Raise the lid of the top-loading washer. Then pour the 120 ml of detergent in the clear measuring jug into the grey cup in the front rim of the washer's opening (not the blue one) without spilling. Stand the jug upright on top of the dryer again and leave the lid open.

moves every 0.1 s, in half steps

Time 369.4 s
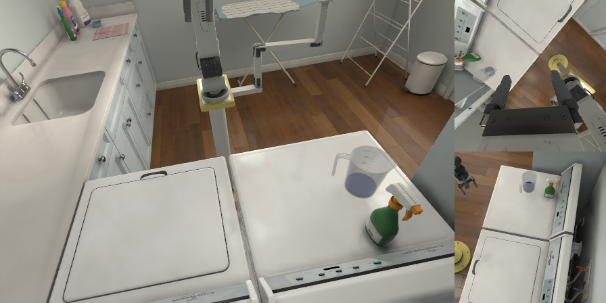C544 R476557438490594467420512558068

hold
R495508491500502500500
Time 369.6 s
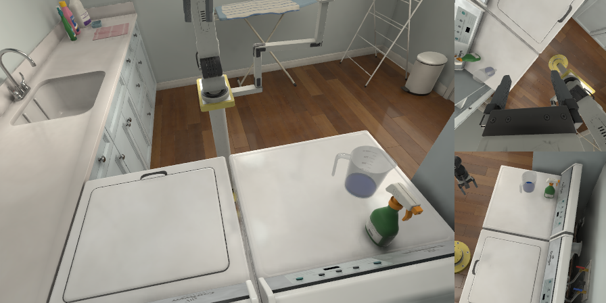C544 R476557437490594467420512558068

R489518476497506499500
R481536456493510499500
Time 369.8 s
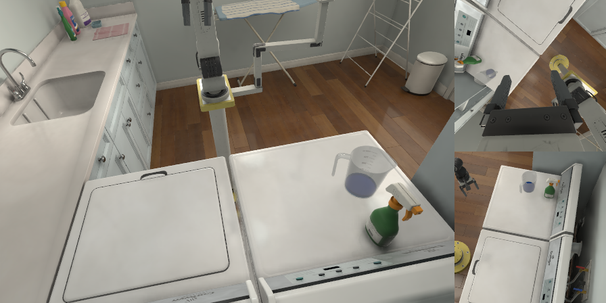C544 R475560434489593466421513560068

R470552439491514500500
R458564430491516500500
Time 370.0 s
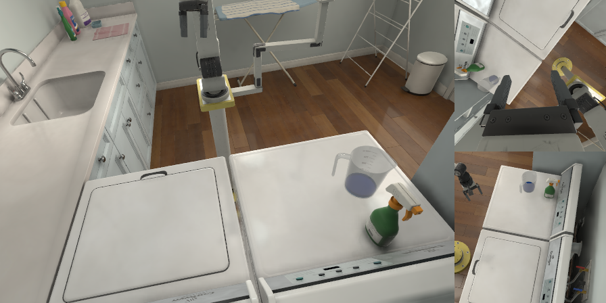C544 R471566427487592463425515564068

R452568428490518498500
R450574432490518498500
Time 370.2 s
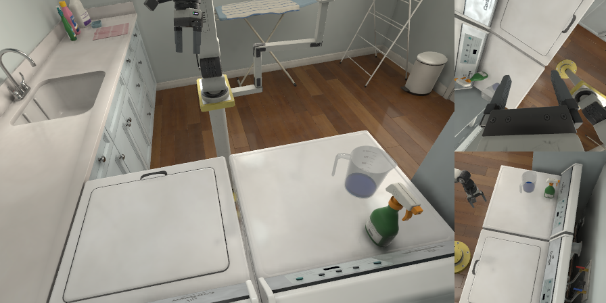C544 R466573420486591461429518568068

R446578438488518499500
R443580444488518499500
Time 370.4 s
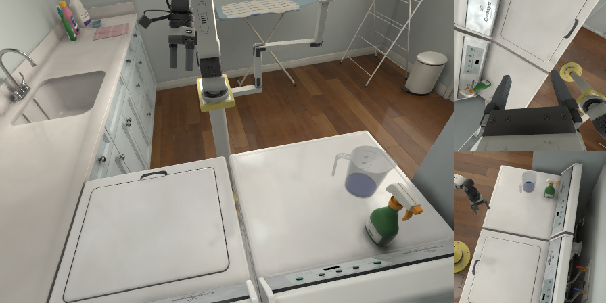C544 R460581414483589459434521572068

R439580449488518499500
R435582455490518498500
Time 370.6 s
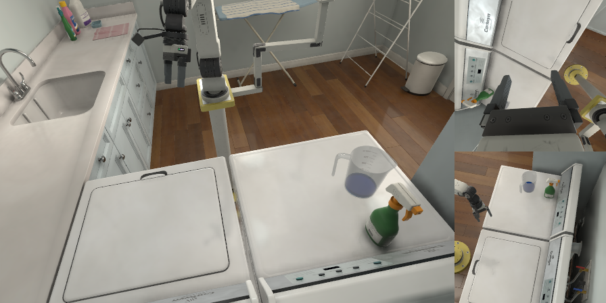C544 R454590408481588456439524575068

R434584463489518497500
R434586470489518497500
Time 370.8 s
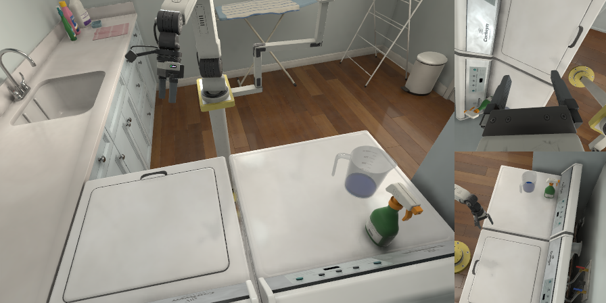C544 R447599405479587454444528578068

R435588476490518498500
R435590485490518498500
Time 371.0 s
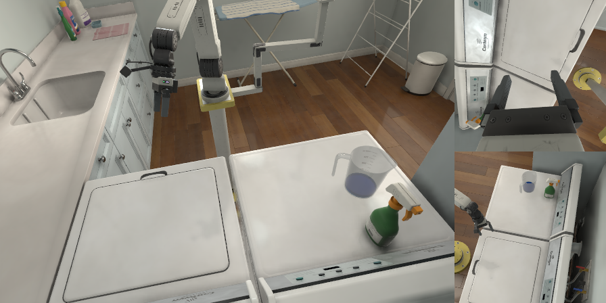C544 R440608402477585453449531581068

R434592492489516497500
R436592498489516497500
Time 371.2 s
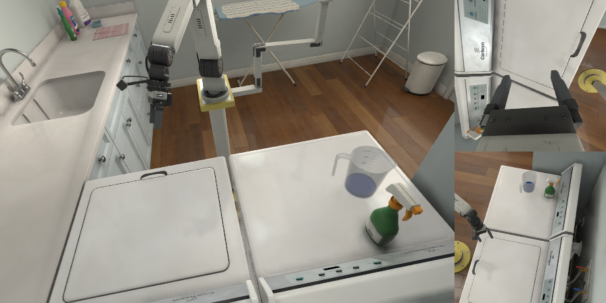C544 R433618402475584451455535582068

R438592506491518496500
R441594513491518496500
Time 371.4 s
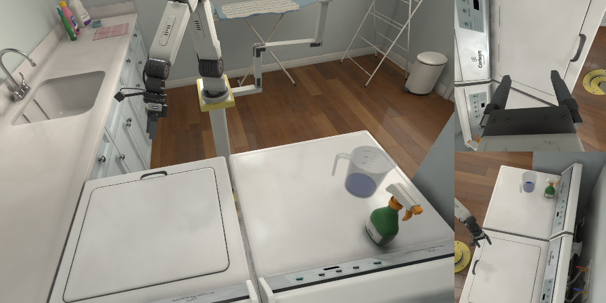C544 R427627403474583450461538584068

R442596520491518496500
R448596526493516495500
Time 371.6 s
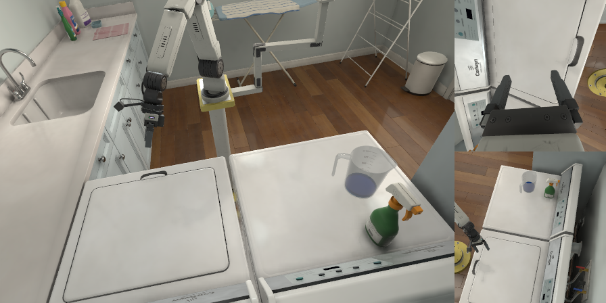C544 R421637405472581449466541585068

R452596533494516494500
R458596541494516494500
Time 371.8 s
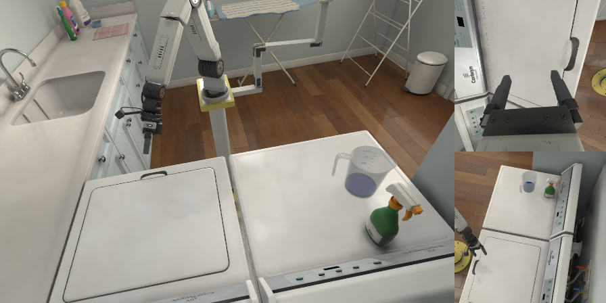C544 R416648408471581449472544586068

R466596546495516491500
R475594547500514491500
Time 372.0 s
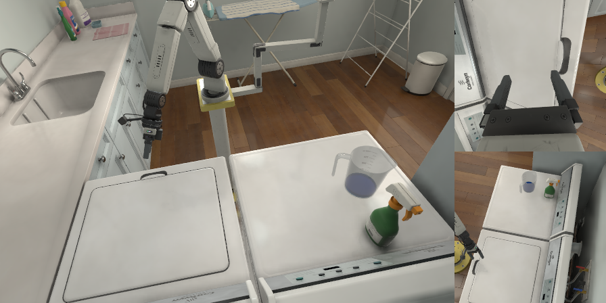C544 R413658413471581450479546586068

R484592547502512492500
R494578540505508493500
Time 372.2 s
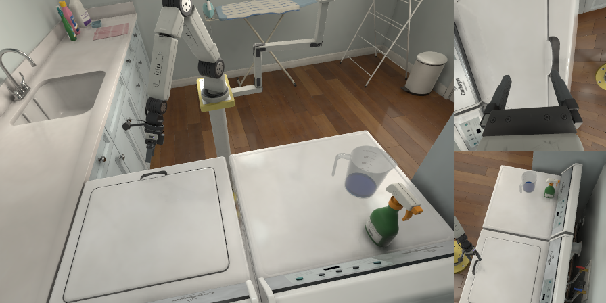C544 R412667418471583452483545588068

R500560530505506493500
R502534517504502495500
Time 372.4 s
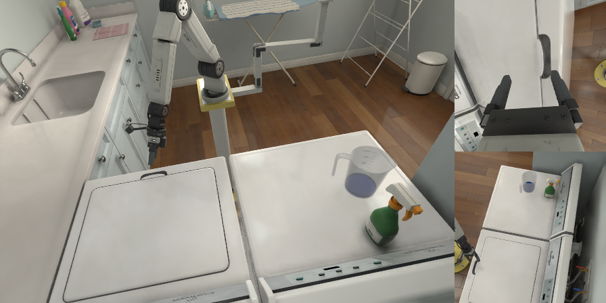C544 R412673420472584454486544589068

R502514508
R499502503502500499500
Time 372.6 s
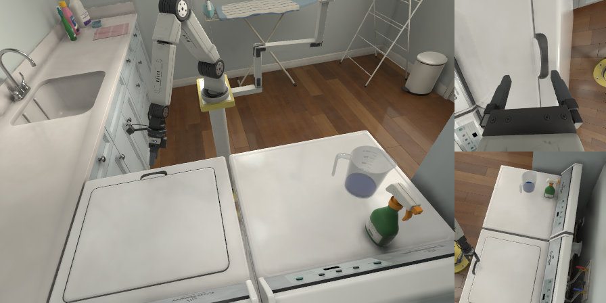C544 R412673421473585454486543589068

hold
hold
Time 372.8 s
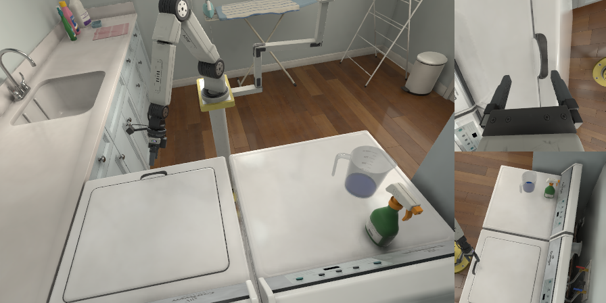C544 R412673421473585455486543589068

R497516486499500498500
R493534474
